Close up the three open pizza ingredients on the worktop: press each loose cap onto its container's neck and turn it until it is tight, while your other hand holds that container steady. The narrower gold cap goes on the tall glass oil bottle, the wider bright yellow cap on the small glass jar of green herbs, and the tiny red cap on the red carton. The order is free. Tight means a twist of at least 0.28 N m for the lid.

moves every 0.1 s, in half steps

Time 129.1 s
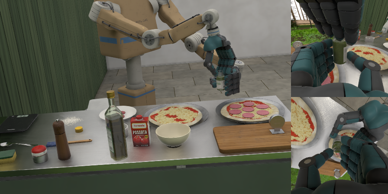C519 R580630690514599491590491542021t500467679i543515683m514515683r486515684l457515683e498589730 L581650692451504413413501549039t500535680i543471684m514471684r486471684l457471684e563616809

Lt500471489i500513496m500513496r500513496l500513496
Lt500473490i500513496m500513496
Lr500513496
hold
Rt500520494i500490496m500488495r500489495l500490496
Rt500508498i500496498m500495498r500496498l500496498
R494494500t500499500i500501500m500501500r500501500l500501500
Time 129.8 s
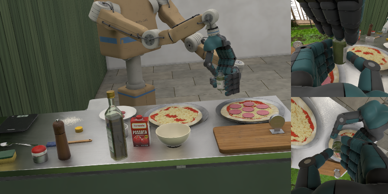C519 R580630690514599491590491542022t500467679i543515683m514515683r486515683l457515683e498589730 L581650692451504413413500549035t500533679i543472683m514472683r486472683l457472683e563616809

Rt500499500l500501500
Rt500499500i500502500m500502500r500502500l500502500
Rt500498500i500502500m500502500r500502500l500502500
Rt500495500i500506500m500506500r500506500l500506500
Rt500488500i500516500m500511499r500517500l500516500
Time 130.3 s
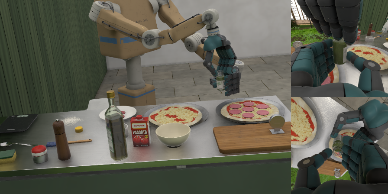C519 R580629690514599491590491542029t500463680i543519684m514519684r486519684l457519684e498589730 L581650693451504413413501549035t500533679i543472683m514472683r486472683l457472683e563616810

R495496504t500485501i500517500m500521499r500517500l500517500
R495492504t500489501i500517500m500518500r500517500l500517500
R494484502t500495501
R489472500t500499500
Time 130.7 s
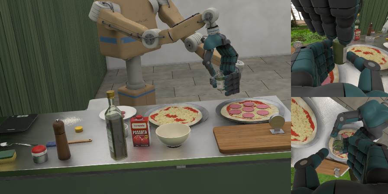C519 R580627690514599491590491542061t500452681i543539684m514539684r486539684l457539684e498589730 L581650693451504413413501549035t500533679i543472683m514472683r486472683l457472683e563616810

R484460497501498497500t500502500m500502500
R468460488504492488500t500504500
R445466478507486478500t500505500
R415484466510478471500
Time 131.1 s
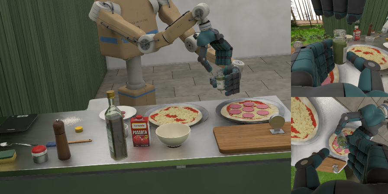C519 R572620687526596495585479549059t500455681i543540684m514540684r486540684l457540684e492594726 L581650693451504413413501550035t500533679i543472683m514472683r486472683l457472683e563616809

R391498460509472467500 L491492503
R373512462506470470500
R365520469499470475500
R362526479496472484500
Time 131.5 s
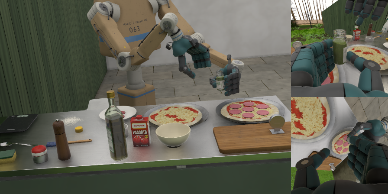C519 R549622680545589504568463563058t500456681i543540684m514540684r486540684l457540684e464612715 L581650692451504413413501550035t500533679i543472683m514472683r486472683l457472683e563616810

R361530483495474491500
R364534485493476498500
R366536484493478503500
R370536482494480507500
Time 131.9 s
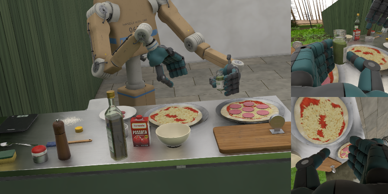C519 R517630675547588507553466578058t500456681i543540684m514540684r486540684l457540684e431618709 L580650692450504413413501550035t500533679i543472683m514472683r486472683l457472683e563616809

R369538481493480511500
R371536480492480514500
R369534481493478515500
R371530480495478515500
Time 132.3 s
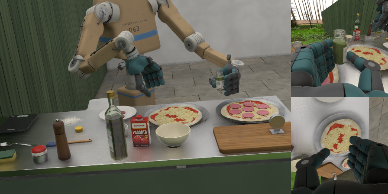C519 R491637671538592509544474586058t500456681i543540684m514540684r486540684l457540684e403612707 L580650692450504413413501550035t500533679i543472683m514472683r486472683l457472683e563616809

R371530480495478515500
R368530483495476515500
R368528485495476515500
R370528489495476515500
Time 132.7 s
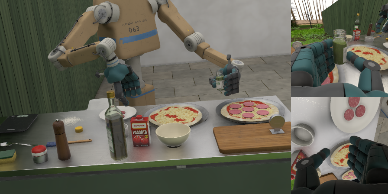C519 R463645667527596511530481593058t500456681i543540684m514540684r486540684l457540684e379598709 L580650692450504413413501550035t500533679i543472683m514472683r486472683l457472683e563616809

R371528491492478514500
R369530491492478514500
R367530492492478514500
R371530492490480514500
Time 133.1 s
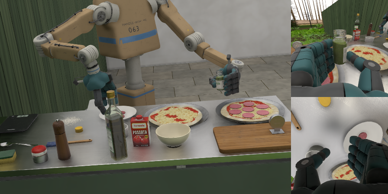C519 R434652664516598509515489598058t500456681i543540684m514540684r486540684l457540684e362581714 L580650693450504413413501550035t500533679i543472683m514472683r486472683l457472683e563615809

R371528492490480514500
R376528493490480514500
R386528493489482515500
R409526496490486512500 Lt500475492i500513496m500514496r500514496
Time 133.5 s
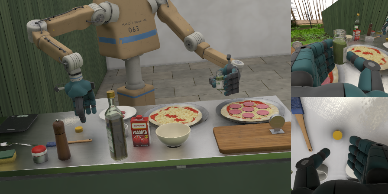C519 R405660661503600502499498600058t500456681i543540684m514540684r486540684l457540684e354563719 L580650693451504413413501550035t500533679i543472683m514472683r486472683l457472683e563615809

R435524498493490509500
R464520501496494506500
R486514503 L500496504
R495504504
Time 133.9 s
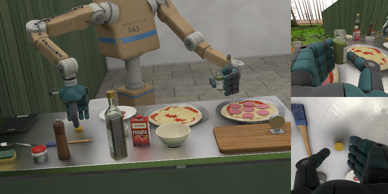C519 R398665660500600500495500600058t500456681i543540684m514540684r486540684l457540684e352564722 L581650692451504413413501549035t500533679i543472683m514472683r486472683l457472683e563615809

hold
R500494504
hold
Rt500503500i500497500m500497500r500497500l500497500 L498494505
R500498504i500498500m500498500r500498500l500498500
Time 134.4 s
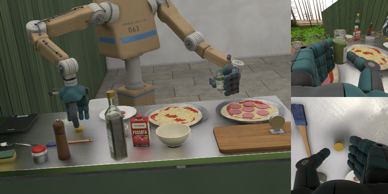C519 R398665660500600500496500600057t500457681i543539684m514539684r486539684l457539684e352565722 L581650692451504413413501549035t500533679i543472683m514472683r486472683l457472683e563615808

R500504504t500511498i500495499m500495499r500495499l500495499
R499506503t500504500i500497500m500497500r500497500l500497500
R499506503t500510498i500495499m500495499r500495499l500495499
R500506504t500499500i500499500m500499500r500499500l500499500
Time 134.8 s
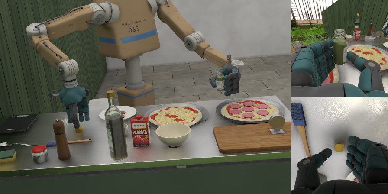C519 R398668660500600500496500600046t500463680i543535683m514535683r486535683l457535683e352569722 L581650692451504413413501549035t500533679i543472683m514472683r486472683l457472683e563615808

R500506504
R500506504
R500506504
R500504504
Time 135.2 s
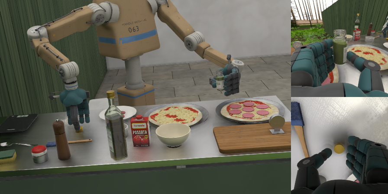C519 R398670660500600500496500600046t500462680i543535683m514535683r486535683l457535683e352573723 L581650692451504413413501549035t500533679i543472683m514472683r486472683l457472683e563615808

R500506504
R499506503
R499506503
R500506504
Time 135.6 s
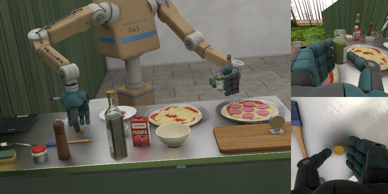C519 R398672660500600500496500600047t500462680i543535683m514535683r486535683l457535683e352576724 L581650692451504413413501549035t500533679i543472683m514472683r486472683l457472683e563615808

R500506504
R499506503
R499506503
R500506504
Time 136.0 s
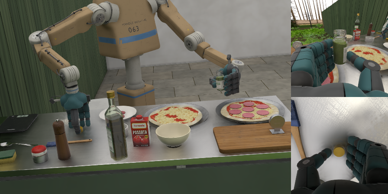C519 R398675660500600500496500600047t500462680i543535683m514535683r486535683l457535683e353580725 L581650692451504413413501549035t500533679i543472683m514472683r486472683l457472683e563615808

R500506504
R500494504
Rt500499501
R499496503
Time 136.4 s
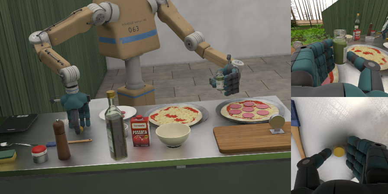C519 R398675660500600500496500600047t500462680i543535683m514535683r486535683l457535683e353580725 L581650692451504413413501549035t500533679i543472683m514472683r486472683l457472683e564614808

hold
L498494507
hold
Rt500504500i500496500m500496500r500496500l500496500
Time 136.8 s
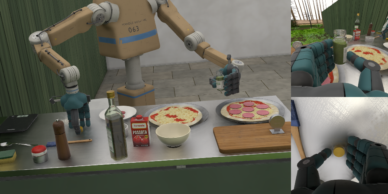C519 R398675660500600500496500600047t500461680i543535683m514535683r486535683l457535683e353580725 L581650692451504413413501549035t500533679i543472683m514472683r486472683l457472683e564614808

R500496504t500505500i500495500m500495500r500495500l500495500
R500496506t500505500
Rt500505500i500495500m500495500r500495500l500495500
Rt500505500i500496500m500496500r500496500l500496500
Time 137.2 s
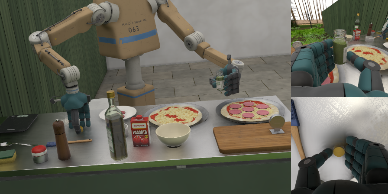C519 R398675660500600500496500600038t500465680i543529683m514529683r486529683l457529683e353579725 L581650692451504413413501549035t500533679i543472683m514472683r486472683l457472683e564614808

Rt500505500i500496500m500496500r500496500l500496500
Rt500505500i500496500m500496500r500496500l500496500
Rt500501500i500496500m500501500r500496500l500496500
Ri500495500r500495500l500495500
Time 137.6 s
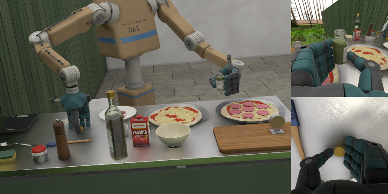C519 R398675660500600500496500600032t500468681i543526683m514526683r486526683l457526683e353579725 L581650692451504413413501549035t500533679i543472683m514472683r486472683l457472683e564614808

Ri500495500r500495500l500495500
hold
Ri500495500r500495500l500495500
Ri500494500r500494500l500494500
Rt500501500
Ri500494500r500498500l500494500
Ri500493499l500493499
hold
R499496503
R499490503 L500494506
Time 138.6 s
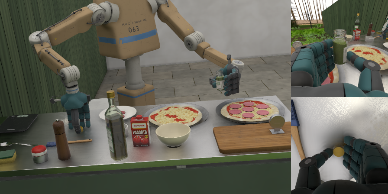C519 R398675661500600500496500600031t500466681i543523684m514523684r486523684l457523684e353579725 L581650692451504413413501549035t500533679i543472683m514472683r486472683l457472683e564614808

R501482504500498500500 L503494507499500498500
R512472504 L505492509499500496500
R530464506501496497500t500503499i500498499m500498499r500498499l500498499 L503492509
R556456507502494493500t500506498i500497499m500497499r500497499l500497499 L503492507499500498500
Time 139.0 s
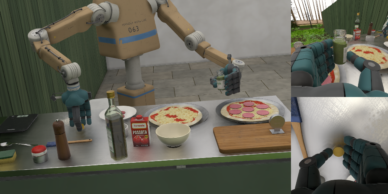C519 R401670661501600500494500600032t500465681i543523684m514523684r486523684l457523684e353575723 L582650693451505413413503550035t500533679i543472683m514472683r486472683l457472683e564614808

R583452510503490490500 L503494507
R607452511504488488500 L500494506
R626452513505486485500t500505499
R633452512504484483500
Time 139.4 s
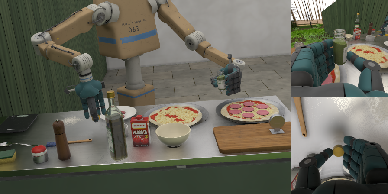C519 R424661662509599504485498599031t500466681i543523684m514523684r486522684l457522684e359582718 L582650693451505413413503550035t500533679i543472683m514472683r486472683l457472683e565614808

R633452512502484482500
R633454514499486479500
R636454515498486477500
R634456516500486477500
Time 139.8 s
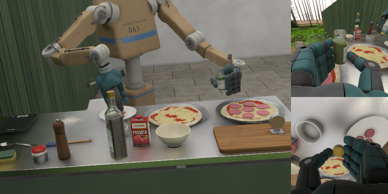C519 R450652664521598506475500597031t500466681i543523684m514523684r486522684l457522684e373597712 L582650693451505413413503549035t500533679i543472683m514472683r486472683l457472683e564614809

R636456515499488475500
R634456516499488475500
R632454517500486477500
R633452519499486479500
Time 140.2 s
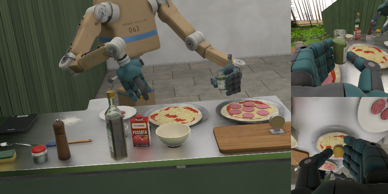C519 R484642668539592509464506593031t500466681i543522684m514523684r486522684l457522684e395609708 L582650693451505413413503549035t500533679i543472683m514472683r486472683l457472683e564614809

R633450519499486481500
R631446519498484484500
R633442519497484486500
R633442519497484491500
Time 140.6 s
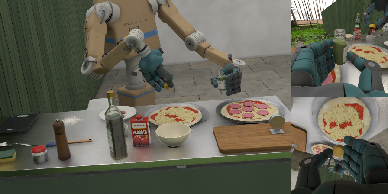C519 R514631671548587514454511588031t500466681i543522684m514523684r486522684l457522684e423615705 L583650693451505413413503549035t500533679i543472683m514472683r486472683l457472683e564614809

R632442521499484496500
R633444525498484501500
R633450530496484506500
R633456536493486511500
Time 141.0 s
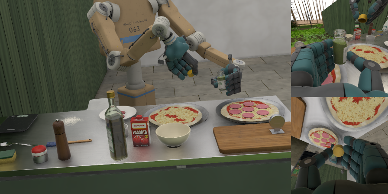C519 R543620676545587520443511581031t500466681i543522684m514523684r486522684l457522684e457607706 L583651693451505413413503549035t500533679i543472683m514472683r486472683l457472683e564615809

R632464545491486516500
R631476560488486524500
R616488570483486530500
R595496571479486529500
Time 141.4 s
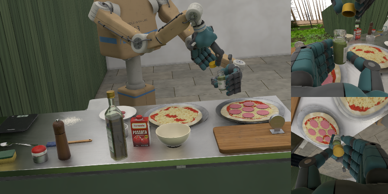C519 R572616687526595518432505573031t500466681i543522684m514523684r486522684l457522684e489587716 L583651693451505413413503549035t500533679i543472683m514472683r486472683l457472683e564615809

R569502564478488527500
R542506550482492522500
R521504533488494513500
R502504512493498505500
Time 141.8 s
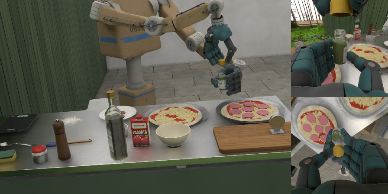C519 R584617699508599507426501567031t500466681i543522684m514523684r486522684l457522684e503571728 L583650693451505413413503549035t500533679i543472683m514472683r486472683l457472683e564615809

hold
hold
R493496503
R493496505500500500500
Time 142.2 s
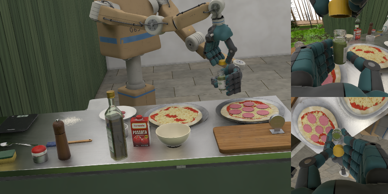C519 R584618698508599506426502567031t500466681i543522684m514523684r486522684l457522684e504571728 L583651693451505413413503550035t500533679i543472683m514472683r486472683l457472683e564615809

R490498502
R487502494
R481506484
R477508479
